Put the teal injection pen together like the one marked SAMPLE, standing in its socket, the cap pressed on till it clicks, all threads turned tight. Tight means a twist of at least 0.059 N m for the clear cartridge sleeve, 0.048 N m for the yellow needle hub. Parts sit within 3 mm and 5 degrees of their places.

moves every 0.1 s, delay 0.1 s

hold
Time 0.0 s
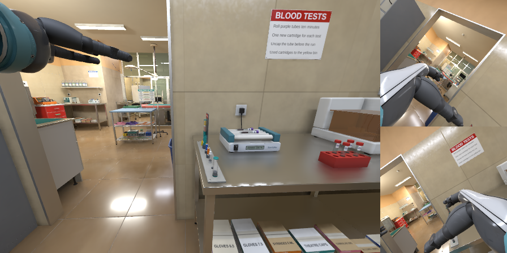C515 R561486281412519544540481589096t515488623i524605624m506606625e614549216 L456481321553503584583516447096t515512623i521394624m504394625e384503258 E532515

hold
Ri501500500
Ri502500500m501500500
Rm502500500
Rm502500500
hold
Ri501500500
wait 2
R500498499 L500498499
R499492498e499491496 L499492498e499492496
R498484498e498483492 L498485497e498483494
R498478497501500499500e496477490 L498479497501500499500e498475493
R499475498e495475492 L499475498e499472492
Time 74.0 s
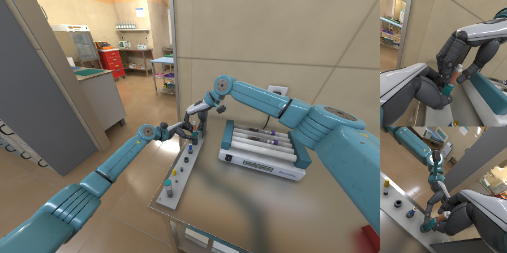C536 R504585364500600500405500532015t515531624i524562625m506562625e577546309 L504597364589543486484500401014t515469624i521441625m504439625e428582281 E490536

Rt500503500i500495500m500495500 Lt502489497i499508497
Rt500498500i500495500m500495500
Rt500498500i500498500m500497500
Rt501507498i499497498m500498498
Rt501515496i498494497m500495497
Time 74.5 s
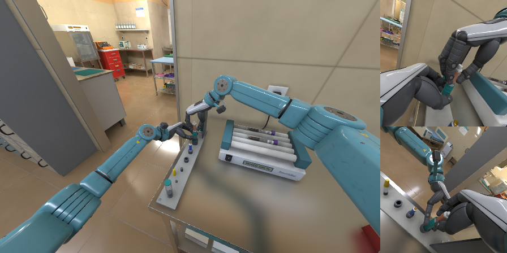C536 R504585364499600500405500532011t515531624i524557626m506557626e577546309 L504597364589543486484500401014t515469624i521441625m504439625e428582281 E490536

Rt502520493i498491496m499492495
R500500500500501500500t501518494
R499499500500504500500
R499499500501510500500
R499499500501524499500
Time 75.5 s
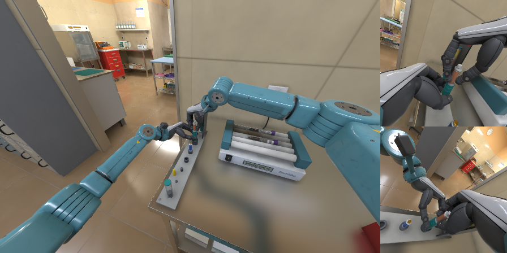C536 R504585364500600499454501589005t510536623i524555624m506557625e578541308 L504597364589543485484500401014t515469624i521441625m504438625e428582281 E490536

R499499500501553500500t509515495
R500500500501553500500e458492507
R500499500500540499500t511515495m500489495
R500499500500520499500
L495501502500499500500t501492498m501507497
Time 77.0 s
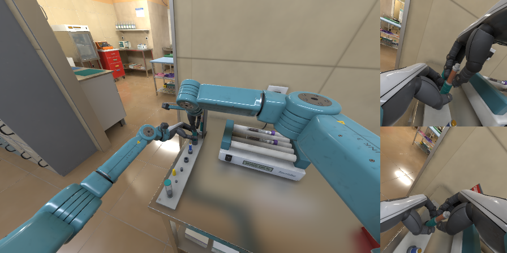C536 R504585364500600500536500593014t511532624i525560625m507561625e562538311 L505597364589542485484500401011t516467623i521443625m505438625e428582281 E490536

Ri499507500m500505500
Rt503499501
R499499500i499500501
R499493500
R499485500t501500500i500499500
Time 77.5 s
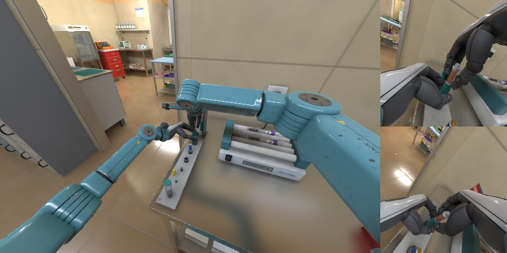C536 R504584364500600500536500593024t515527625i524567626m507566625e562538311 L505597364589542485484500401011t516467623i521443625m505438625e428582281 E490536

R499475500
R499469497501499500500
R500474490504494501500e513485497
R500484482507488502500
R499493476509485502500
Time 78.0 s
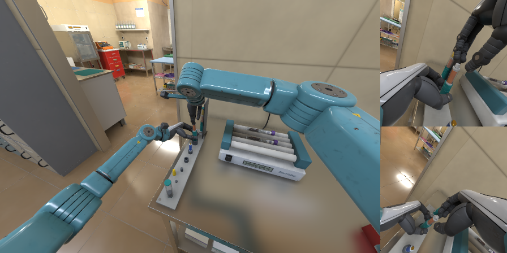C536 R504572361498600506528495596024t515527624i524566625m507566625e567532310 L505597364589542485484500401011t516467623i521443625m505438625e428582281 E490536

R496497473509484502500
R493501473509483502500 Lt500493498i500506498m500507497
R491504473508482502500
R490507473507482501500
R489508474507482501500e514503496
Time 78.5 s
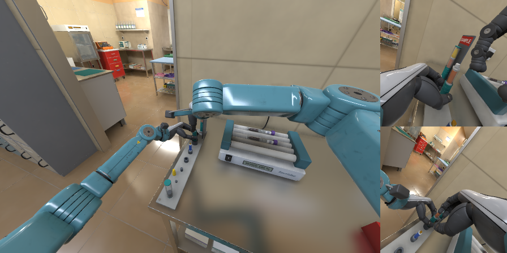C536 R500572347491597520497479598024t515527624i524566625m507566625e578535308 L505597364589542485484500401011t516467623i521443625m505438625e428582281 E490536

R489510475507482500500e512505497
R488512475506482500500e510509498
R487515476505482500500e508510498
R486514477505481499500
R487516477504481498500 L495501501
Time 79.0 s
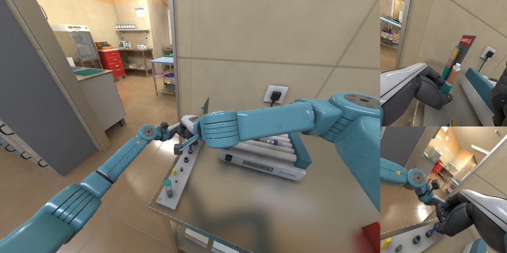C536 R493579334484595527465468588024t515527624i524566625m507566625e583538307 L505597364589542485484500401011t516467623i521443625m505438625e428582281 E490536

R487518479503481498500
R486520480503481498500
R486521482502481497500
R486523484501482496500
R487523486501484496500e497508501
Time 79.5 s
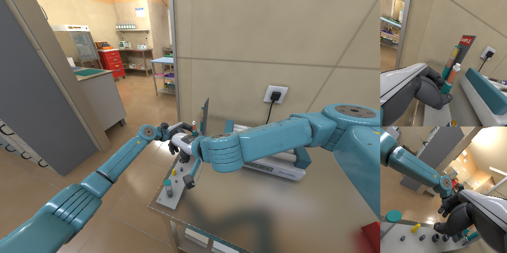C536 R486589324480595525436467570024t515527624i524566625m507566625e584544307 L505597364589542485484500401011t516467623i521443625m505438625e428582281 E490536

R490521490501489497500e496506502
R493515494500493499500
R496508498
R498502499
hold
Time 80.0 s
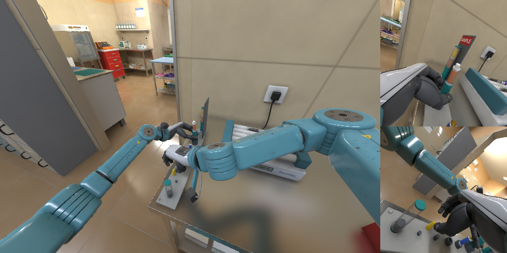C536 R483596321479595524428469562024t515527624i524566625m507566625e582547307 L505597364589542485484500401011t516467623i521443625m505438625e428582281 E490536

hold
R500501500500500499500 Lt499493498m500508496
R499503501497500497500
R498505502494500494500
R498507503491500491500
R498510502489500490500
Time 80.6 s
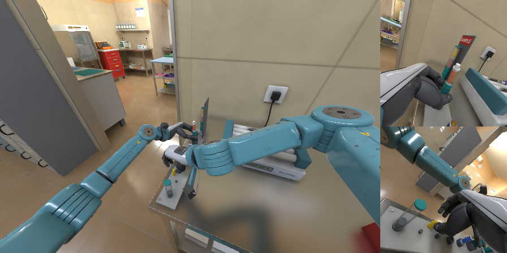C536 R483598322487598516426479564024t515527624i524566625m507566625e579544308 L505597364590542485484500401011t516467623i521443625m505438625e428582281 E490536

R497512502488500490500
R497512502489500490500
R498510501492500493500
R499509500
R500506500
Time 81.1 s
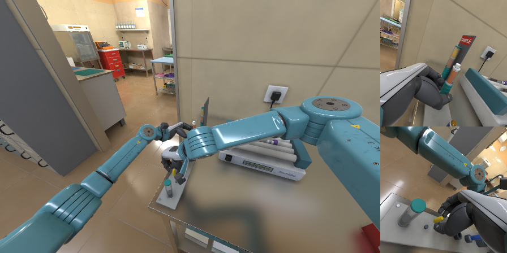C536 R483604322500600500424500565024t515527624i524566625m507566625e573541310 L505597364590542485484500401011t516467623i521443625m505439625e428582281 E490536

hold
hold
Rt500503500i500498500m500497500
Rt500505500i500496500m500495500
Rm500495500
Rt500504500i500496500m500495500
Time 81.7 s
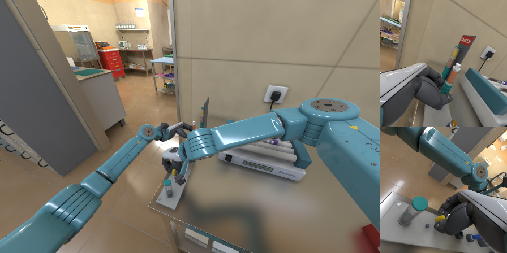C536 R483604322500600500424500565016t515531624i524563625m507562625e573541310 L505597364590542485484500401011t516467623i521443625m505439625e428582281 E490536

Rt500504500i500496500m500495500
Rt500504500i500496500m500495500
Rt500504500i500496500m500495500
Rt500504500i500496500m500495500
Rt499500500i500496500m500499500
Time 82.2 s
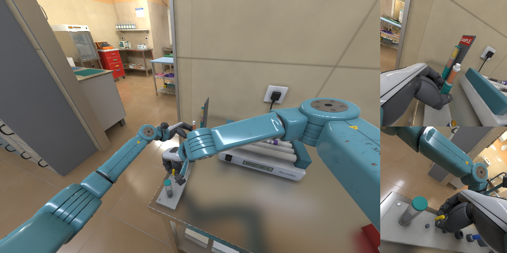C536 R483604322499600500424500565006t515535625i524557625m507556626e573541310 L505597364590542485484500401011t516467623i521443625m505439625e428582281 E490536

Rt500499500i500495500
Rt500503499i499499500m500497499
Rt501507498
hold
Ri500499499
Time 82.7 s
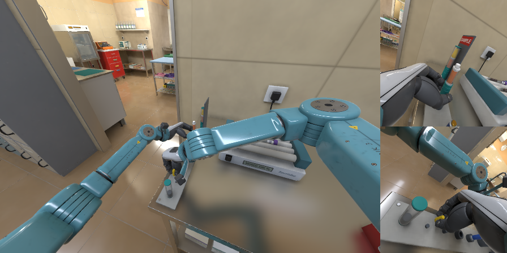C536 R483604322499600500424500565005t515536624i524557626m507555626e573541310 L505597364590542485484500401011t516467623i521443625m505439625e428582281 E490536

Rt500505499m499496498
hold
hold
hold
hold
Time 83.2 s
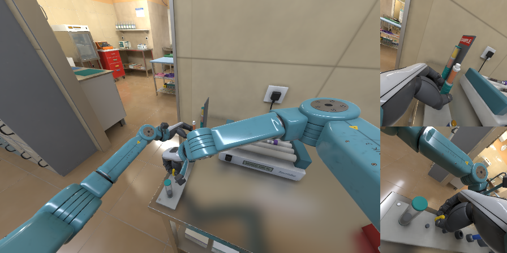C536 R483604322499600500424500565005t516536625i524556625m506555626e573541310 L505597364590542485484500401011t516467623i521443625m505439625e428582281 E490536

R499501500
Li500505498
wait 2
R499495500e498493500
R499489500
R500480500500496500500
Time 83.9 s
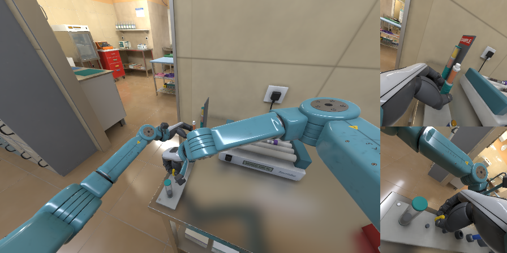C536 R483603322500600500424500566004t516536625i524556625m506555626e573539310 L505597364590542485484500401011t516467623i522443625m505439625e428582281 E490536

R502472502500491500500
R505464505500486500500
R508458509500483499500
R513458515500482499500
R517461519499482500500
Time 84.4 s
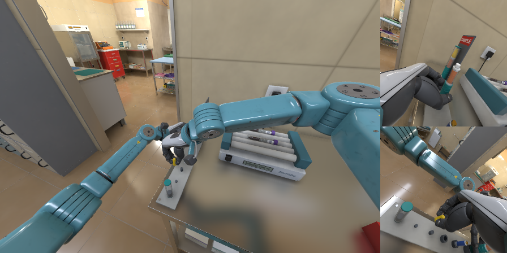C536 R486586324500600500412500548004t516536625i524557625m506555626e580529307 L505597364590542485484500401011t516467623i522443625m505439625e428582281 E490536

R521467525499482500500
R522473530500482500500
R522480535500482500500
R521485539500481500500
R517490543500481500500
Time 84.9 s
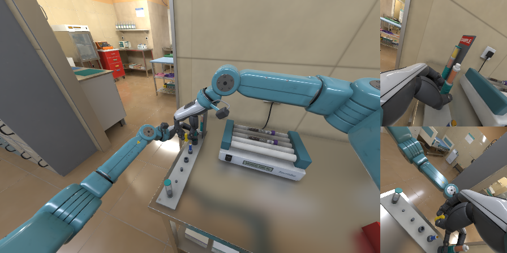C536 R497571340500600500402500518004t516536625i524557625m506555626e584531306 L505597364590542485484500401011t516467623i522443625m505438625e428582281 E490536

R512495544501482499500
R507500542501483499500e461502511
R503502539501485499500e453499509
R500502530501489499500
R498502519501493499500
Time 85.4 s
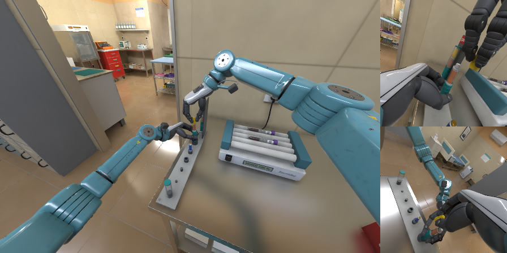C536 R503569361499600499401499487004t516536625i524557625m506555626e564534311 L505597364589542485484500401011t516467623i522443625m505439625e428582281 E490536

R499501510501497499500
hold
hold
hold
R499501500502500499500
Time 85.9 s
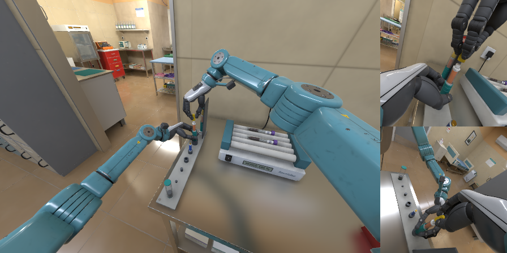C536 R502570364500600500401500483004t516536625i524557625m506555626e558533311 L505597364590542485484500401011t516467623i522443625m505439625e428582281 E490536

R499503500504500499500 Li499504499
R499504500503500499500
R500506500
R499506500t499505499i499498499m500498499
R500506500
